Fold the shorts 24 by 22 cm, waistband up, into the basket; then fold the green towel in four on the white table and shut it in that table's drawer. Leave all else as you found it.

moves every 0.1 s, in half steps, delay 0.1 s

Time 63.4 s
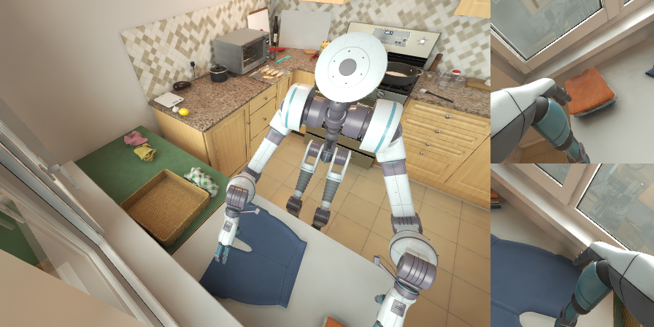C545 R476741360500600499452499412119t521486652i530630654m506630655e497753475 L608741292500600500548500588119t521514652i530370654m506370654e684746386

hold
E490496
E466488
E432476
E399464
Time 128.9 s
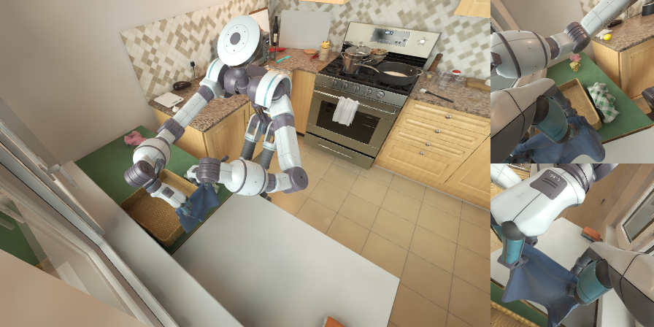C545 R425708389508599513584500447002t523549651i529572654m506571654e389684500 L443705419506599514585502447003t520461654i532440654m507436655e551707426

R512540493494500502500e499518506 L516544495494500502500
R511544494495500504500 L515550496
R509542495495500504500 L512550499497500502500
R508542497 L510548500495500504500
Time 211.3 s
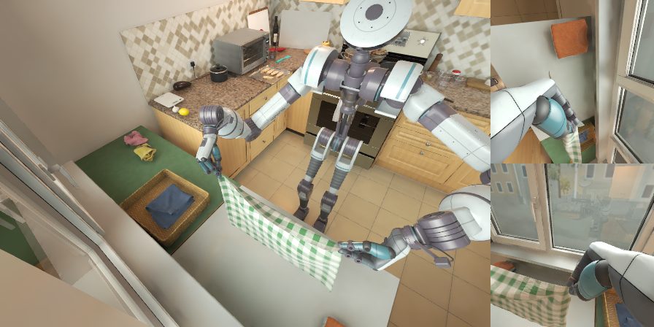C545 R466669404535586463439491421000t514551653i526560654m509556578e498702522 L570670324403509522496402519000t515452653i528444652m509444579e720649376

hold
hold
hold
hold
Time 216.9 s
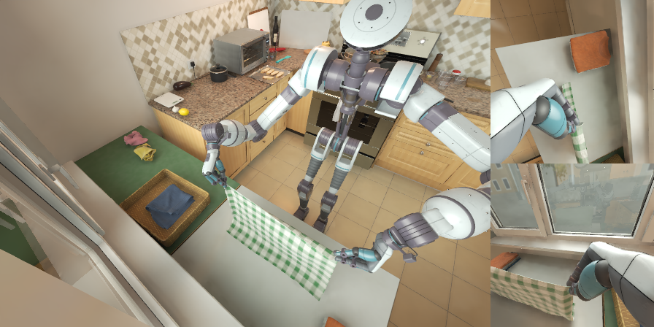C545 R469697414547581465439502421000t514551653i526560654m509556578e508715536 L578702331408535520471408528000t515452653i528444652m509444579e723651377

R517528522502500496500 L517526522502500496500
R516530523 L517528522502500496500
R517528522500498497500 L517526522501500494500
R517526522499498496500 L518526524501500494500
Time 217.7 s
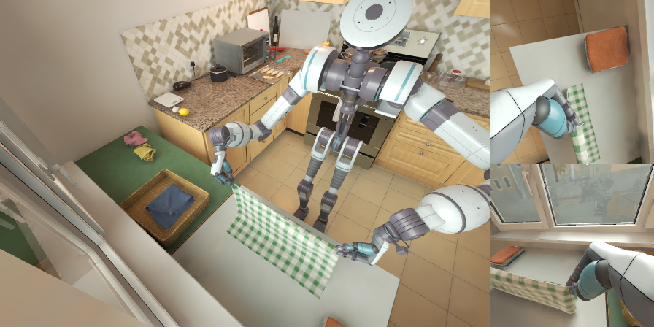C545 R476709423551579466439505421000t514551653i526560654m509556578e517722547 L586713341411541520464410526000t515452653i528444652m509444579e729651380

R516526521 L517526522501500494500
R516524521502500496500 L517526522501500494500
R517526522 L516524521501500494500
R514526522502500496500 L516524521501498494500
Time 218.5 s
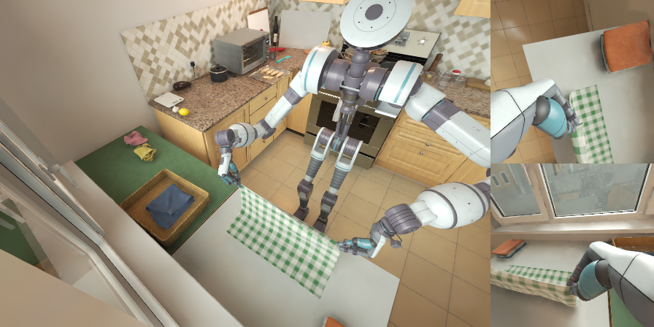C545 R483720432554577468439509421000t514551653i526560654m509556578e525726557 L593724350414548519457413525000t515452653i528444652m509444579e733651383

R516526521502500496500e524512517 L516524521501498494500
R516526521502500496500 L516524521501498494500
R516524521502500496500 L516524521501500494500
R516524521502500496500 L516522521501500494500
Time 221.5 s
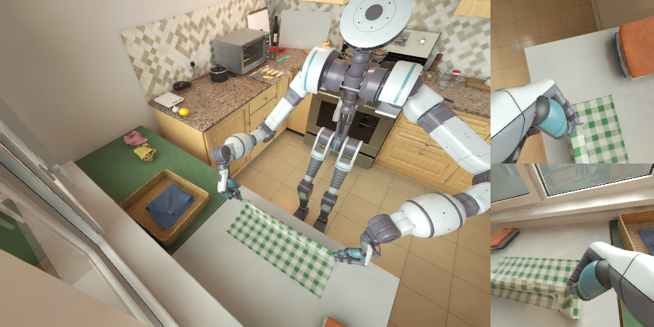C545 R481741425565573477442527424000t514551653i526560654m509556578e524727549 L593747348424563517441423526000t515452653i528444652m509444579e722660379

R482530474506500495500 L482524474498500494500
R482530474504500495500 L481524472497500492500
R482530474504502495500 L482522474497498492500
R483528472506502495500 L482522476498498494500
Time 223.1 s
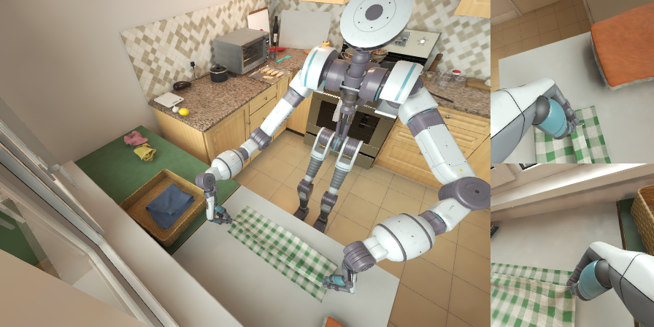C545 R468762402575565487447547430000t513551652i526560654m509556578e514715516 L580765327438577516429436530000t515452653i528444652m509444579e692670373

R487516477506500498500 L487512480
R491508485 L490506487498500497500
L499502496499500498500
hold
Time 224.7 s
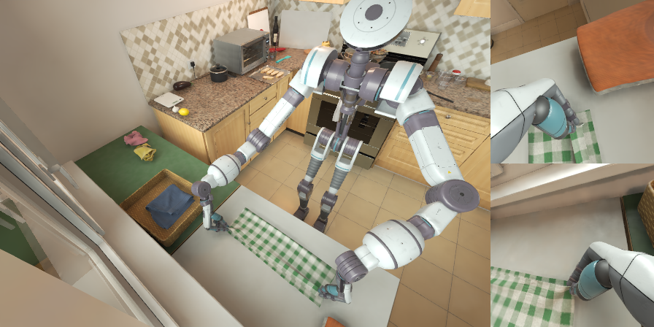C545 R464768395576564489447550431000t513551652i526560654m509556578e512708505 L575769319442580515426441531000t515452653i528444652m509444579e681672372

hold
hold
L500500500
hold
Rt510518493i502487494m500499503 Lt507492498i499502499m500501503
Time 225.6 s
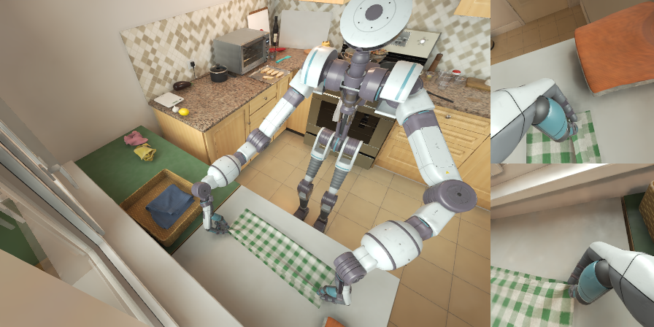C545 R464768394576564489447550431000t518544652i524571654m509554586e512708504 L575769318443581514425442532001t520459653i525430655m509446589e679672372

Rt502493500i498511500m500499504 Lt500505500i497489500m500500502
Rt500499500i499509500m500501502 Lt500501500i498491500m500500501
Ri499507501 Lt499499500i498492501
R499504498i499508502
Li498491502
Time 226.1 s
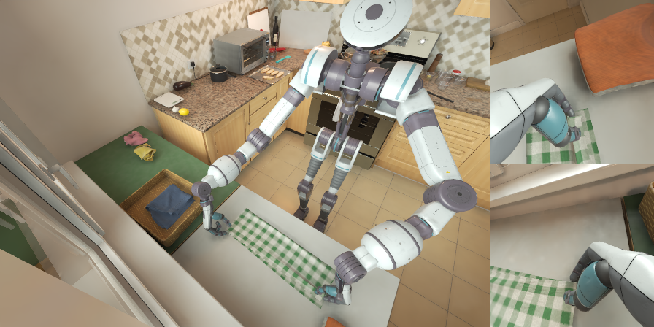C545 R464768395576564489447550431013t522534653i524579653m509554593e512708504 L575769318443581514425442532013t522467653i523421653m509446593e679672372

R497504500i498509503 L500506497i498491502
Li498490502
Ri498510502
R498506497 L500506497i498489502
Ri498511502
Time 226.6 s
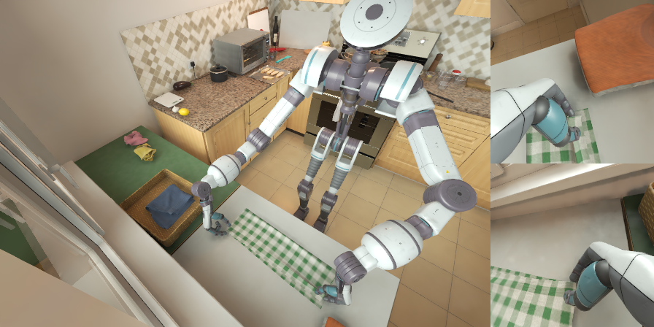C545 R464767395576564489447550431013t522534653i524579654m509555593e511708504 L575769318443581514425442532013t521466653i523420654m509446593e679672372

R496504498 Li498488502
Ri497512502 L502506496
R494504499i497512502 L504506495
R488504501i497512501 L508506491i498488502
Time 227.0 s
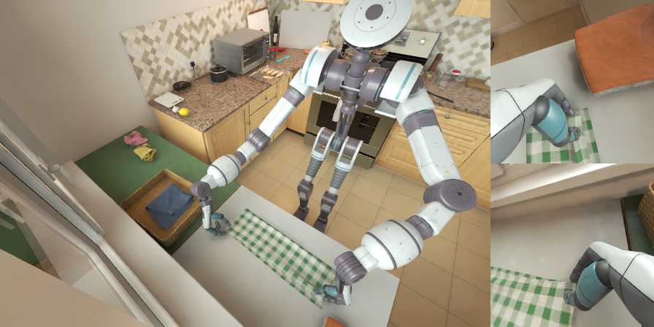C545 R464767395576564489447550431013t522534653i523580655m509555593e511707504 L575768317443581514425442532013t521466653i523419654m509446593e679671372

R478504504 L515506483
R469504509i498512501 L523504474
R463502511 L531504471i498488502
R463500511i498510501 L531502471
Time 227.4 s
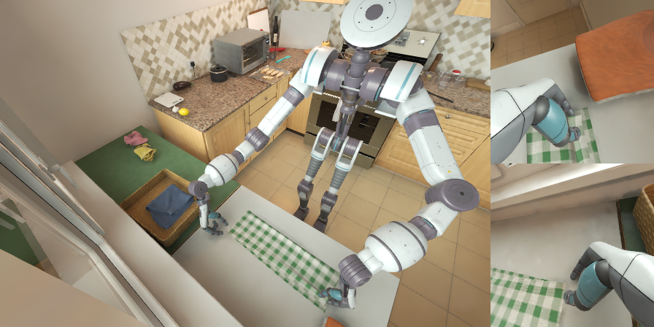C545 R460767396576564489447550431015t522534653i523583655m509555593e509705503 L578768315443581514425442532014t521466653i523418655m509446593e681671372

R469496509 L527500476
R479488509i498507501 L523492484
R486478508i498504501 L521482491i498492501
R491462507i499500500 L519464495i499495500
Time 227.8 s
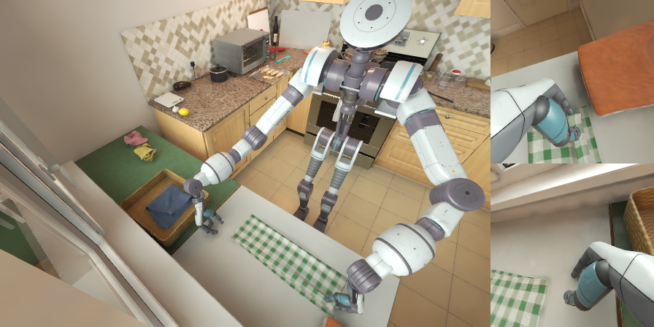C545 R453765398576564489447550431019t522534653i522591656m509555593e506701502 L584766310443581514425442532017t521466653i522411656m509446593e684670371

R495450506i501492499 L517448499i500503499
R499442508i501491499 L515438503i501508498
R502446509i501493499 L515442509i501508499
R502466506 L509464505i501506499
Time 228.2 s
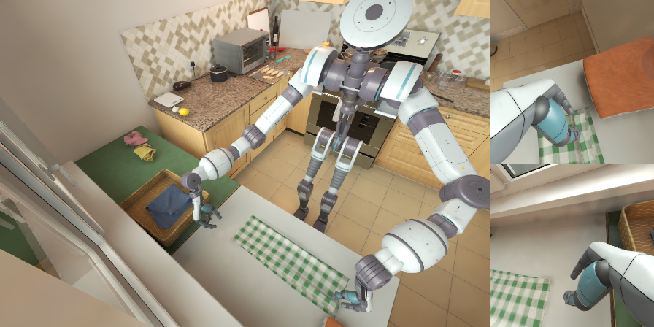C545 R452755399575565489447550431016t522534653i522586656m509555593e505702505 L587757310443581514425442532017t521466653i522412656m509446593e690665370

hold
R500504500i500499500 L500504500
hold
hold
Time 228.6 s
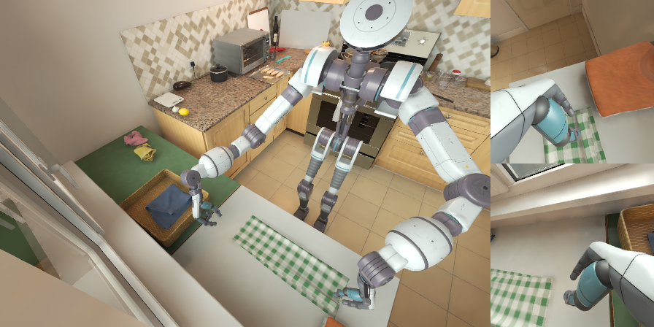C545 R453751400576565489447550431014t522534653i523582655m509555593e504702507 L588752310443581514425442532014t521466653i523417655m509446593e693663370

hold
hold
L501502502
hold
hold
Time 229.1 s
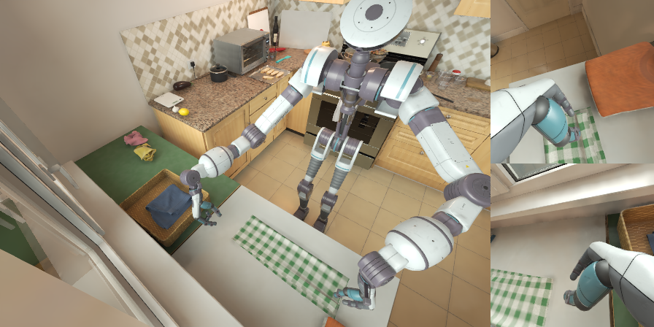C545 R453750400576564489447550431014t522534653i523582655m509555593e504702507 L588752311443581514425442532014t521466653i523417655m509446593e693663370

R501502502
hold
Lt500501501i500498501m500500501
Lt500511502i500488502m499501511
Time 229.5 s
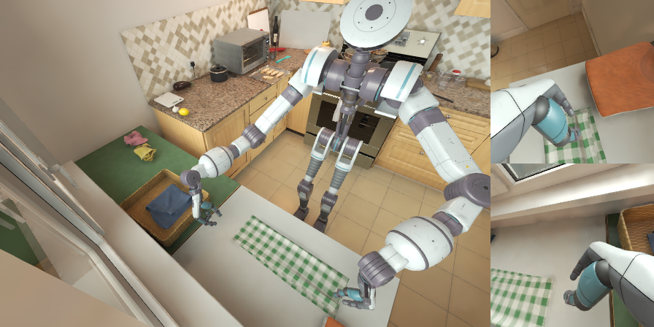C545 R453751400576564489447550431014t522534653i523582655m509555593e504702507 L588752311443581514425442532014t521466653i523417655m509446593e693663370

Lt500527503i500471502m498484540
Lt500538500i504462500m497449557
Lt500536497i506467497m498433548
Lt500523495i506480496m499447521
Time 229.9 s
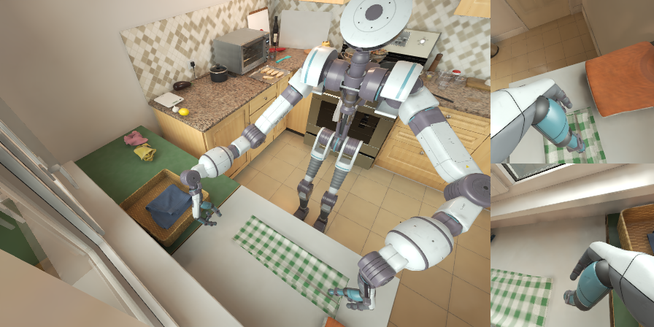C545 R453751400576564489447550431014t522534653i523582655m509555593e504702507 L588752311443581514425442532076t521497656i525384656m506418644e693663370

Lm500472503
Lm500485499
Lm500490500
hold
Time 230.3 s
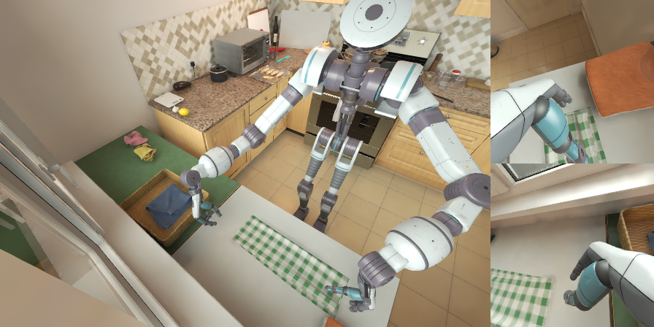C545 R453751400576564489447550431014t522534653i523582655m509555593e504702507 L588752311443581514425442532118t521513652i529375655m506373655e693663370

Rt499495501i500507501m500500504
Rt499481503i501522502m499502523
Rt500467502i504537501m497527550
Rt501463499i503537498m495566555
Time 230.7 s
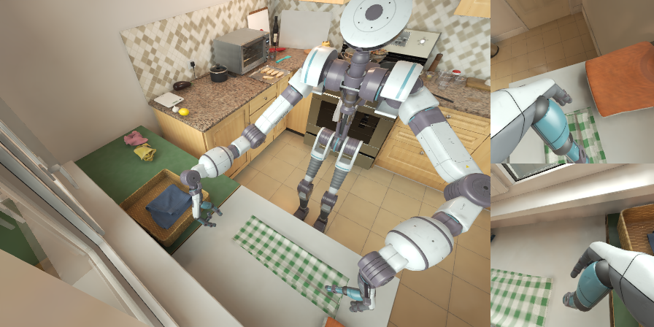C545 R453751400576564489447550431032t521523655i523596657m508554607e504702507 L588752311443581514425442532119t521513651i529375655m506370655e693663370

Rt501473497i506523497m498564537
Rt500482497i504512497m500544512
Rm501522500
hold
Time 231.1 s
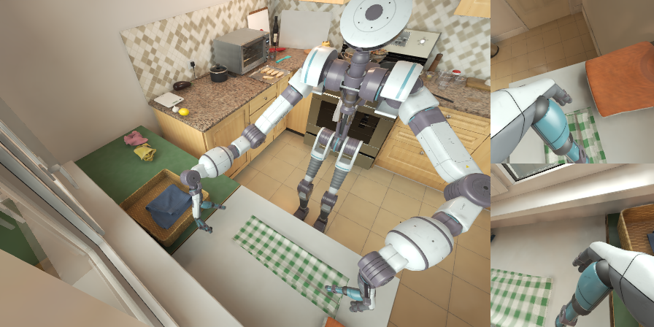C545 R453751400576564489447550431115t521489653i529628654m505621655e504702507 L588752311443581514425442532119t521513651i529375655m506370655e693663370

hold
R502500499498500501500t500504501i500499500m501500500 L500500503503498500500t500498501i501497499
R508494497494494505500t500508501i500496501m501495500 L497496510506488498500t500490502i501501500m500504500
R512490493489488511500t500511501i500493501m500492500 L494492515510478497500t500486502i500504500m500507500
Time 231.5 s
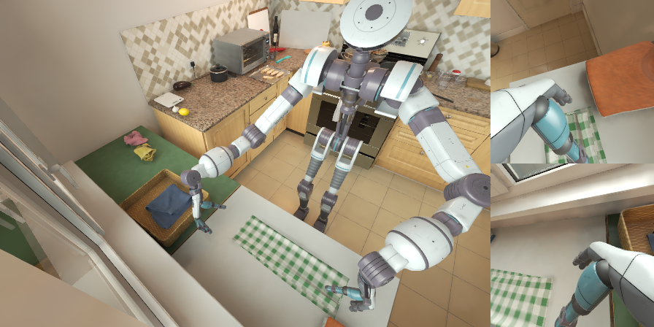C545 R453751400575565489447549431119t521489652i529628654m506629654e504703507 L588752311443581514425441530119t521513652i530376655m506370655e693663370

R515488491487486515500t500511500i500491500m500490500 L492488519512472496500t500485501i500506499m500510500
R518490491487486515500t500511500i500490500m500489500 L493488521514470495500t500489500i500503498m500511500
R519490492485486514500t500511500i500490500m500489500 L490490520515472496500t500490500m500511500
R520490490484486515500t500507500i500490500m500489500 L492490519515472496500t500495500i500503499m500511500
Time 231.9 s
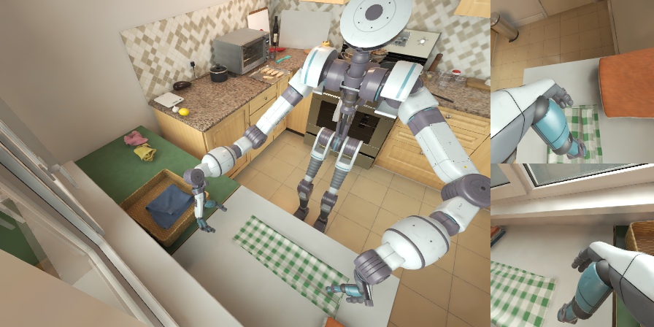C545 R456748398569572490450536421094t522503653i529617655m506617654e506706510 L587749315443581509419442508092t521495653i530384655m506382655e690663370

R520492490484486515500t500507500i500489500m500489500 L493492521514470495500t500495500i500507500m500511500
R521492488485486514500t500506500i500499500m500499500 L492492522514470495500t500497500i500510500m500505500
R521492488487486515500t500515500i500495501m500498500 L489492521515472496500i500504500m500505500
R523494487487486515500t500501500i501498500m500498500 L489494521515472496500t500498500i500504500
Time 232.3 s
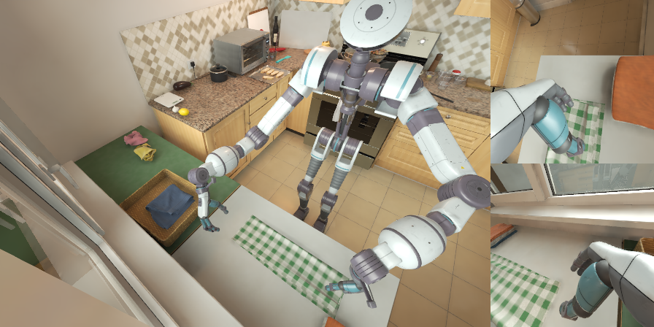C545 R460747396561578488456521413076t522511653i529608655m506608654e509710513 L585747319444583505418445484077t521490654i530392655m506393655e687663370

R523492487485486514500t500504500i500495500m500496500 L490494520513472497500t501500500i500501500m500501500
R524494489485486514500t500494500i500499499 L490494520513472497500t500493500i500506500m500502500
R523494487485486514500 L490494520515472496500t500499500i500501500m500501500
R525494486485486514500 L489492521514470495500t500498500i500502500m500502500
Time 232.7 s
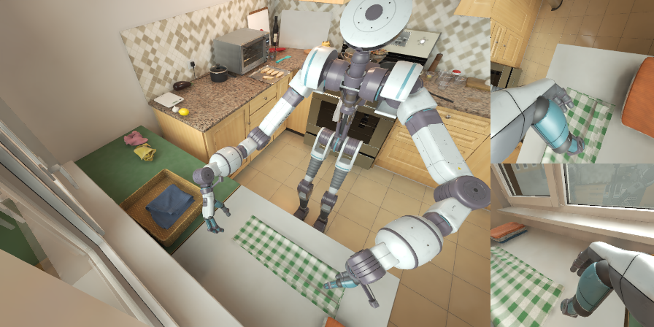C545 R465745393553584486464507407069t521515653i529604655m506604654e512713515 L583746323445583501423449462071t522486654i530396655m506395655e685665370

R526496485487486515500 L489494521514470495500t500503500m500500499
R527498486487486515500 L487496523515472496500m500500499
R526496485485486514500 L489496521513472497500m500499500
R527496486485486514500 L489496521513472497500
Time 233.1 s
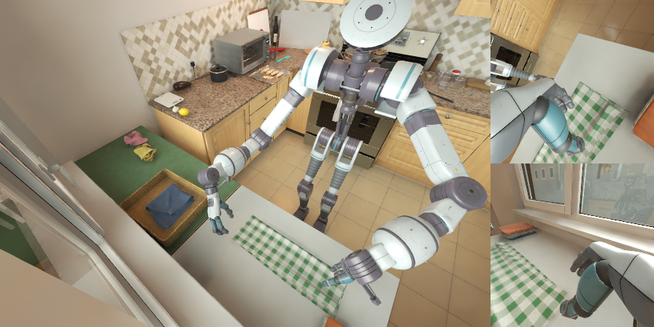C545 R470745390545588482474494404072t521512653i530604654m506604654e515716516 L580745328448585497432457441071t521488654i530396655m506396654e682666370

R527498486485486514500 L490500523515472496500
R526498485487486515500 L487500523515472496500
R528500483487486515500 L487498523512470496500
R529500485485486514500 L487498523512470496500
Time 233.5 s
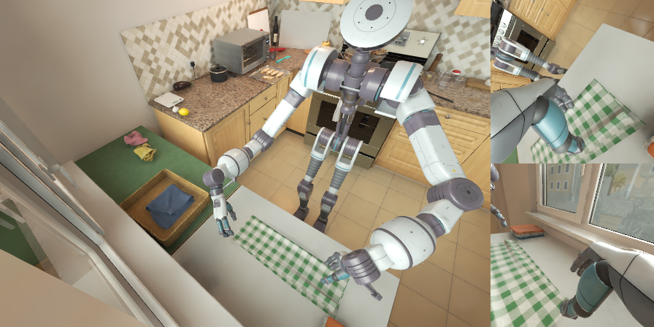C545 R476744387537590477485481403072t521512653i530604654m506604654e518718517 L578744333452587495446465423072t521488654i530396655m506395654e681668371

R531502484491484512500 L487500523512470496500
R530500479497482510500 L486500524510470497500
R530496477502482509500 L486500524509470495500
R531502478502482509500 L488504524509470495500e504502502
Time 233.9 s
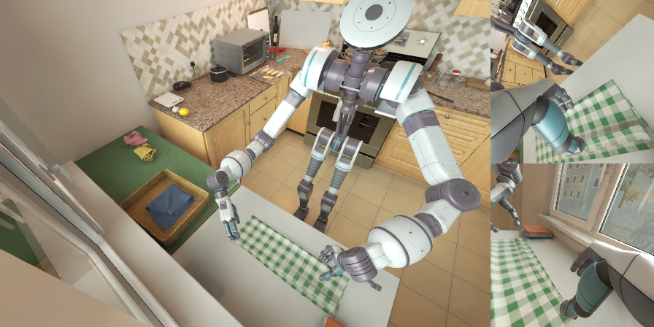C545 R482744383532592476499475403072t521512653i529604654m506604654e520719516 L575744338456589491464473411072t521488654i530396655m506395654e681670371

R533504477502482509500 L487504525509470495500
R534500476502482509500 L486500524509470495500
R536502475502480509500 L484502525509470495500
R536504475499480508500 L484504525509470495500
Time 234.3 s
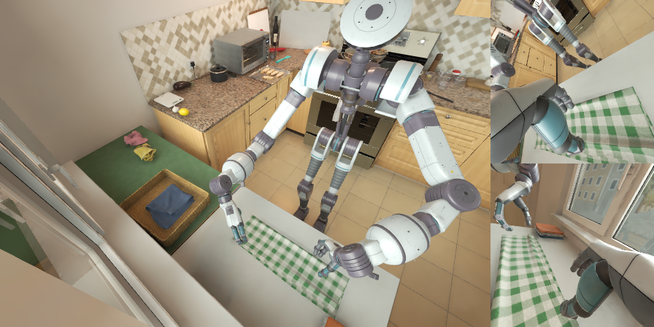C545 R488744378528594481512477403072t521512653i529604654m506604654e519717511 L573745342462592487482479404072t521488654i530396655m506395654e682671372

R536502472499482508500 L484504525509470495500
R539506472502482509500 L485506527508470494500
R541504471502482509500 L484504525508470494500
R539504472502482509500 L484504525509470495500
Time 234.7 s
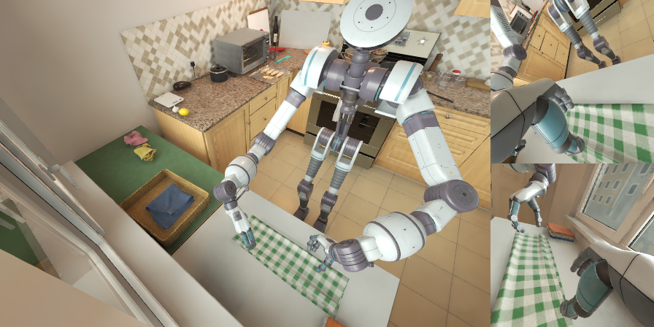C545 R496746373524596485527479406072t521512653i529604654m506604654e520715505 L570746348469594485504486401072t521488654i530396655m506395654e682673373

R541508471500482510500 L484506525508470497500
R539506469500482510500 L484508525508470497500
R541506471502482509500 L482508526509470495500
R541506471502482509500 L481508528509470495500
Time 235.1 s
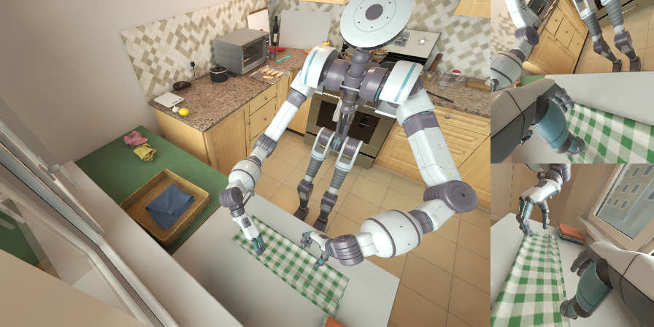C545 R505747366518598489543482411072t521512653i529604654m506604654e521712498 L566747354478596484529491405072t521488654i530396655m506395654e683675374

R539508472500482510500 L481508525509468495500
R539510472500482510500 L481508525508468497500
R542510472502480509500 L482510526508470497500
R539508472502480509500 L482510526509470495500
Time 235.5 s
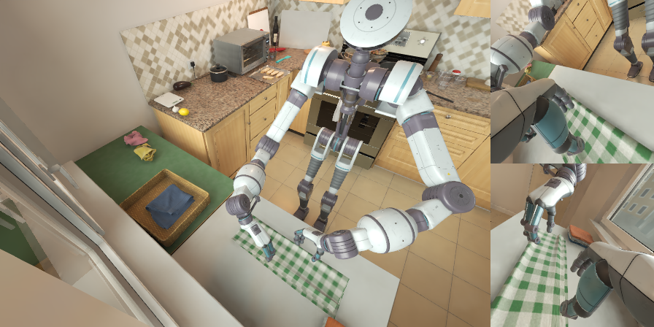C545 R514749360513599492556487418072t521512653i529604654m506604654e523709490 L562749359485598486550495414072t521488654i530396655m506395654e684677375

R539510472502482509500 L481510525509470495500
R539512472502482509500 L477512526509472495500
R540514474502484509500 L475516527508476494500
R543516471502484506500 L473522531508482494500
